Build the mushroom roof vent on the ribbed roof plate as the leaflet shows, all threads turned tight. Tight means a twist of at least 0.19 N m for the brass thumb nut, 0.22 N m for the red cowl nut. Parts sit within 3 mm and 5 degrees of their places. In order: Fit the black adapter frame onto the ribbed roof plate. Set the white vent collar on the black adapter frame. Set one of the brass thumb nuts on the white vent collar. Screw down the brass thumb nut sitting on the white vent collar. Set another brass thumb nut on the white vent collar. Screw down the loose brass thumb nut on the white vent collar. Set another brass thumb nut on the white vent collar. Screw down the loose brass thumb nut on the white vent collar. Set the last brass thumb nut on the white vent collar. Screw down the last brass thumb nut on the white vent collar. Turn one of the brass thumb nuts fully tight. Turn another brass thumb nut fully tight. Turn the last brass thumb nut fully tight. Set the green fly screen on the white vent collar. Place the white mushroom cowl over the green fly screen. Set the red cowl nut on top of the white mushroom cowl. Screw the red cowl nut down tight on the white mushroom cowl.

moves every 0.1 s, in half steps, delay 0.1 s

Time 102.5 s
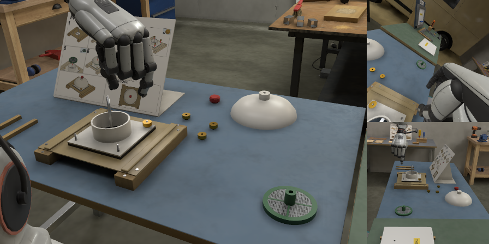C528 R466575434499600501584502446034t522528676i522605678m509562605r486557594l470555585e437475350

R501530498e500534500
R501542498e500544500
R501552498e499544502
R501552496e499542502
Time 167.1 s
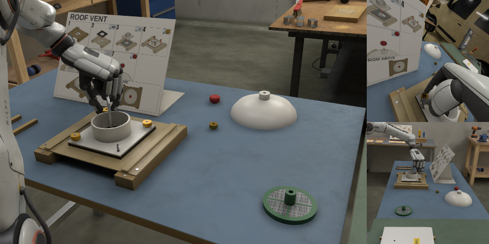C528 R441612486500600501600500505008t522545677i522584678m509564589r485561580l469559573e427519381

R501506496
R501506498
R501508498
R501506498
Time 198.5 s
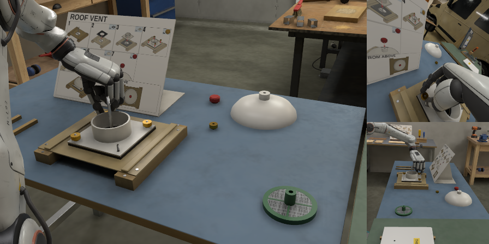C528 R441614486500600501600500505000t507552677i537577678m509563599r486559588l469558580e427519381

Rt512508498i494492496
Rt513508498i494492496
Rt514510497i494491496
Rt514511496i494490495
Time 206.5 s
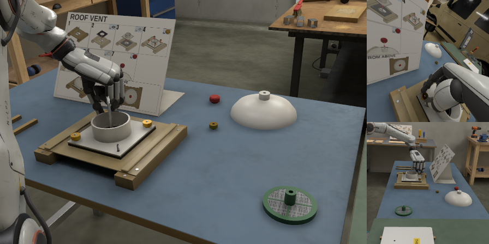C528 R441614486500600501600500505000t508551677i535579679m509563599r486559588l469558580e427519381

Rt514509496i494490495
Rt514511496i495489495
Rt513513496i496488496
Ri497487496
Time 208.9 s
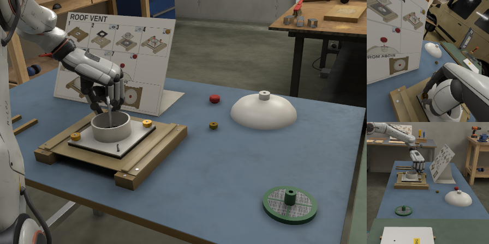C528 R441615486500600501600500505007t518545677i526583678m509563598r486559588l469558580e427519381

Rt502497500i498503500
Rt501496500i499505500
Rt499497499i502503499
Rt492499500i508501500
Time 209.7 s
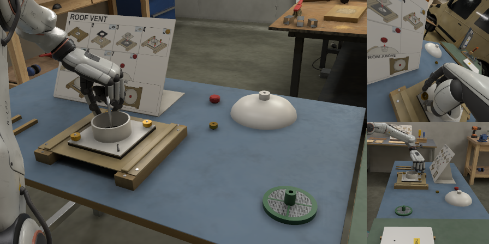C528 R441615486500600501600500505009t507544677i536585678m509563598r486559588l469558580e427519381

Rt508512499i495488497
Rt510512498i493487496
Rt511507499i495491497
Rt511507499i495491497
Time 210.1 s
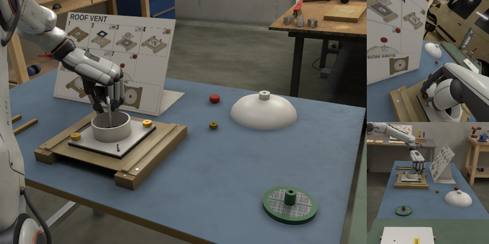C528 R441615486500600501600500505000t506553677i537577678m509563598r486559588l469558580e427519381

Rt512507498i495492496
Rt513508498i494491496
Rt513509497i493491495
Rt514510497i494490496
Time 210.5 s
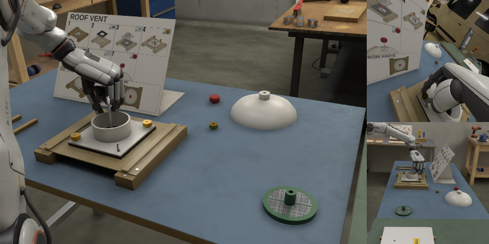C528 R441615486500600501600500505001t510549677i534580678m509563598r486559588l469558580e427519381

Rt513512496i494489495
Rt513513496i496488496
Ri497487496
Rt505499500i498502500
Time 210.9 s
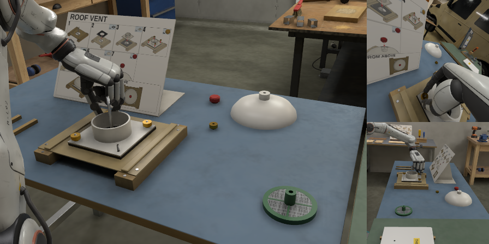C528 R441615486500600501600500505008t517545677i525584678m509563598r486559588l469558580e427519381

Rt502496499i499504499
Ri501504499
Rt495498500i505502500
Rt488502500i511498500
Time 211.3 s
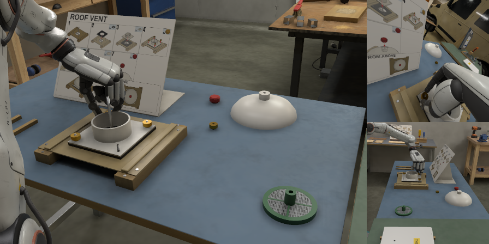C528 R441615486500600501600500505013t521541676i523588678m509563599r486559588l469558580e427519381

Rt484507500i514494500
Rt487509500i512492500
Rt496509500i505492500
Rt505511499i497489498
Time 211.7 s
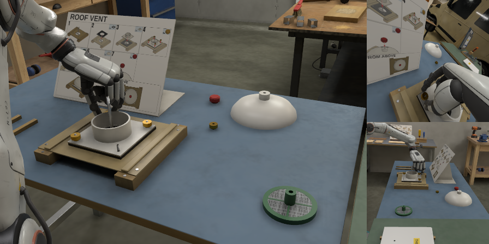C528 R441615486500600501600500505006t505546677i538583678m509563598r486559588l469558580e427519381

Rt510513498i493487496
Rt512508500i494490497
Rt512507499
Rt512508499i495491496
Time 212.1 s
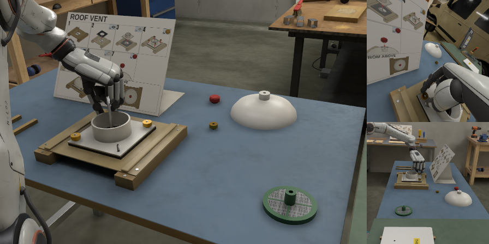C528 R441615486500600501600500505000t506552677i537579678m509563598r486559588l469558580e427519381

Rt513508498i494490496
Rt513509497i493490495
Rt514510497i493490495
Rt514511496i494489495
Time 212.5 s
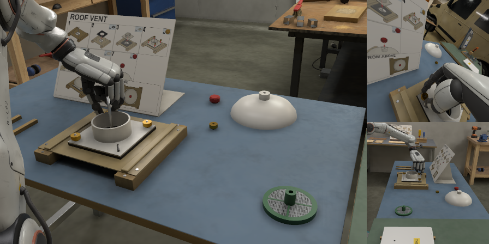C528 R441614486500600501600500505003t510548677i533581679m509563598r486559588l469558580e427519381

Rt514512496i495488495
Rt513513496
Rt507499500i496501500
Rt506496500i498504500
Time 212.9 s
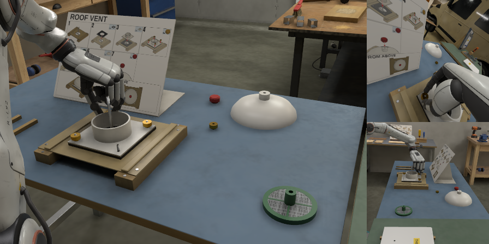C528 R441615486500600501600500505007t516545676i524584678m509563598r486559588l469558580e427519381

Rt506495500i499505500
R501498498t499497500i503503500
Rt491501500i509499500
Rt485505500i514495500
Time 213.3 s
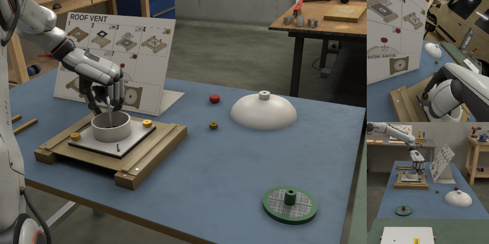C528 R441615486500600501600500505014t521541676i524589678m509563599r486559588l469558580e427519381

Rt485509500i514492500
Rt492509500i508492499
Rt501510499i499490498
Rt509512499i494487497
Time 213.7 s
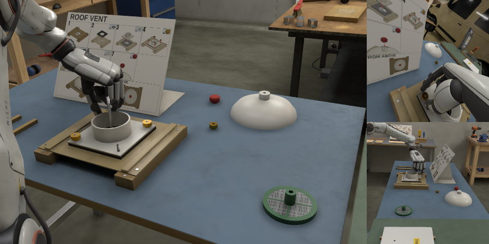C528 R441615486500600501600500505003t504548677i540581678m509563598r486559588l469558580e427519381

Rt511512498i493487496
Rt512508500i495491497
Rt512508499i494491496
Rt513508498i494491496
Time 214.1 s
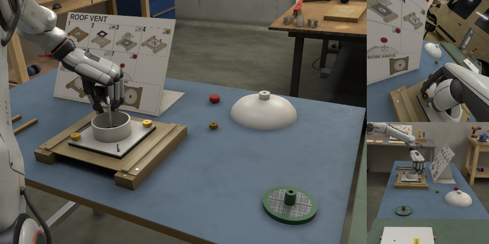C528 R441615486500600501600500505000t506552677i537578678m509563598r486559588l469558580e427519381

Rt514508498i493491496
Rt515508497i493490495
Rt516509497i494490495
Rt517510497i495489495
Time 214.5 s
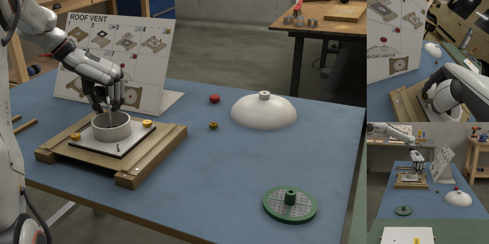C528 R442615486500600501600500505002t508549676i530582678m509563598r486559588l469558580e427519381

Ri496489496
Ri497488496
Rt512507498i498492497
Rt512499500i499500499
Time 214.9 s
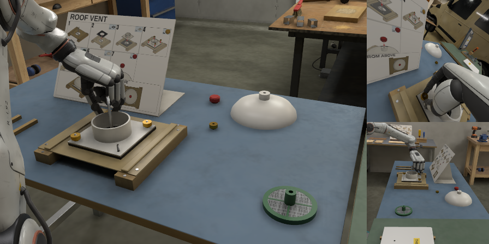C528 R442615486500600501600500506004t510548675i524583678m509563598r486559588l469558580e427519381

Rt511493501i500506500
Rt509494501
hold
hold
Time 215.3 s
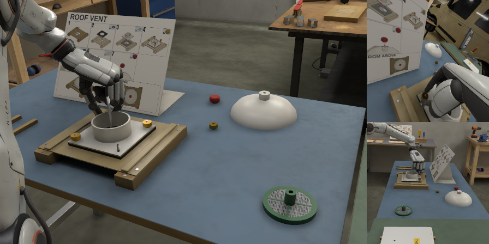C528 R441615486500600501600500505013t521542676i523588678m509563599r486559588l469558580e426519381

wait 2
Rt500501500i499501500m500500503r500499502l500500501
R501498498i498502500m499498506r500500503l501498504
Rr500500503l501498504
R507486498t499495500i499506500m499499504r500500503l501499504
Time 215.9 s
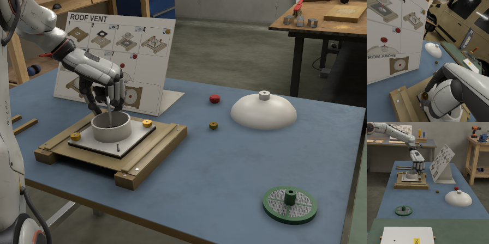C528 R441615486500600501600500505014t522541676i522590678m509563602r486558590l469557581e427519381

R520460497t500490500i500511500m500500502
R545448496t500487500i500513500r500499502l500500501
R578466495
R604492494
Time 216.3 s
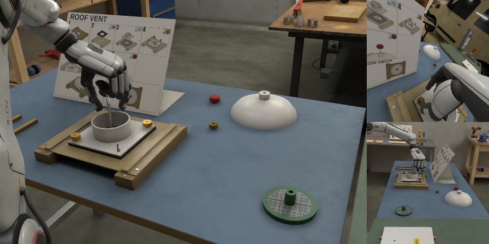C528 R446608486500600502600500505028t521532676i522601678m509562606r486558593l470556585e429518379

R610504494500498500500
R610506494
R610506494
R610506494500500500500
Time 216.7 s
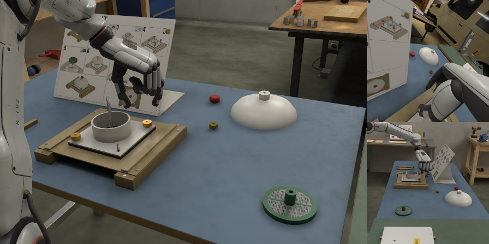C528 R469608485499600501600501506034t521528676i522605678m509562606r486557594l469556585e437516378

R610506494
R610506494501500498500
R610508494
R605510495
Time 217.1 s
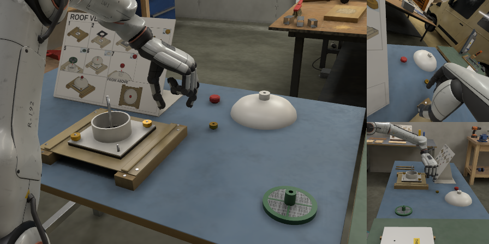C528 R492610485499600500600501506034t521528676i522605678m509562606r486557594l469556585e446517379

R597514494501498498500
R576520495
R545526496
R518526497
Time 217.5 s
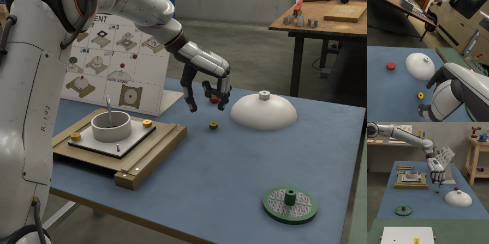C528 R513613484498600500600502507034t521528676i522605678m509562606r486557594l469556585e454521382

R505514497
hold
hold
hold
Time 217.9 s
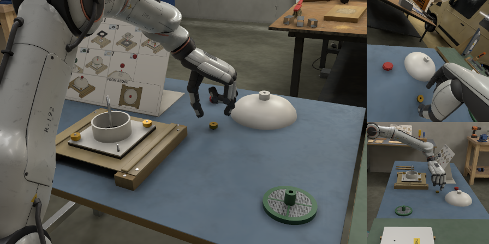C528 R516617484499600500600501507034t521528676i522605678m509562606r486557594l469556585e455522382

hold
R501518498t500503500i500498500
R501538498501502498500t500506500i500495500
R499544498
